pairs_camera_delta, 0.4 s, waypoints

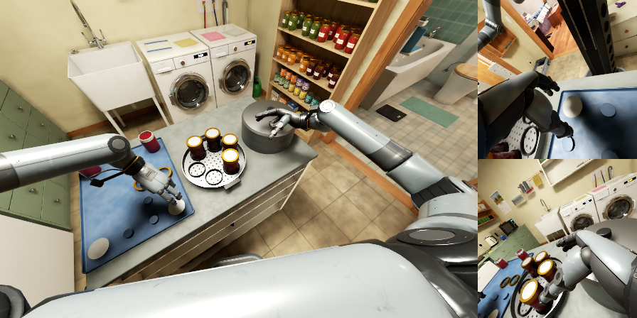R 104 -131 641, -86 48 17, -32 -77 56, 96, tips 17 -13 122, 29 106 123, 6 107 125, -13 40 67. L -269 131 575, 1 58 81, -93 -29 22, 81, tips 17 2 124, 28 -94 125, 6 -95 125, -13 -40 67. Camera 643, 0 -59 -81

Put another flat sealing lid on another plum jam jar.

R: position x=+0 y=+0 z=+0 thumb thumb_x=+0 thumb_y=+1 thumb_z=+0 index index_x=+0 index_y=+0 index_z=+0 middle middle_x=+0 middle_y=+0 middle_z=+0 ring ring_x=+0 ring_y=+0 ring_z=+0 | L: position x=-113 y=+83 z=-30 rotation rx=-0.8 ry=-5.7 rz=-7.6 grip=+1 thumb thumb_x=+0 thumb_y=+0 thumb_z=+0 index index_x=+0 index_y=+0 index_z=+0 middle middle_x=+0 middle_y=-1 middle_z=+0 ring ring_x=+0 ring_y=+0 ring_z=+0
